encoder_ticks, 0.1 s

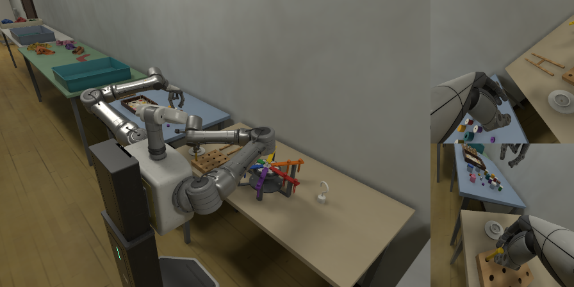R joints 98 14 -77 122 56 -79 89, 401 246 112, 0 0 -100, 71 70 0, 12, tips 16 35 135, 25 64 135, 7 63 135, -11 43 68. L joints 103 121 -86 125 98 -64 26, 473 522 247, 0 0 -100, -100 4 0, 28, tips 15 -28 134, 26 -73 136, 7 -73 135, -11 -43 71. Torso joints 563. Base. Camera -362 -841 952, 54 66 -52, 77 -64 -1
3168,2202,1175,3431,2684,1145,3058,12,16,35,135,25,64,135,7,63,135,-11,43,68,3217,3425,1072,3474,3164,1317,2339,28,15,-28,134,26,-73,136,7,-73,135,-11,-43,71,563,0,0,2048

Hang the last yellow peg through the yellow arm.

3218,2226,1225,3425,2759,1141,3037,9,16,37,135,25,62,135,6,62,134,-11,43,69,3217,3425,1073,3474,3164,1317,2339,29,15,-29,134,26,-73,136,7,-72,135,-11,-43,71,563,0,0,2048
